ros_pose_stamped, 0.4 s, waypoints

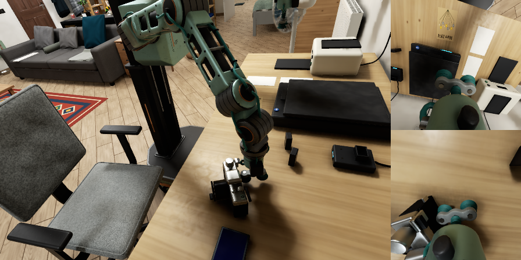R 578 -539 25, 0 1 -100, 93 38 1, 40. L 581 -15 300, 0 0 -100, 0 100 0, 40. Camera 649 -949 537, -39 69 -61, 91 38 -15
right_pose: {position: {x: 0.5779, y: -0.5386, z: 0.0252}, orientation: {x: -0.558, y: -0.830, z: -0.005, w: 0.002}}
right_gripper: {position: 0.0400}
left_pose: {position: {x: 0.5813, y: -0.0147, z: 0.3004}, orientation: {x: 0.000, y: 1.000, z: 0.000, w: 0.000}}
left_gripper: {position: 0.0400}

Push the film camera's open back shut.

right_pose: {position: {x: 0.5862, y: -0.5191, z: 0.0728}, orientation: {x: -0.606, y: -0.796, z: -0.005, w: 0.001}}
left_pose: {position: {x: 0.5817, y: -0.0146, z: 0.3002}, orientation: {x: 0.000, y: 1.000, z: 0.000, w: 0.000}}
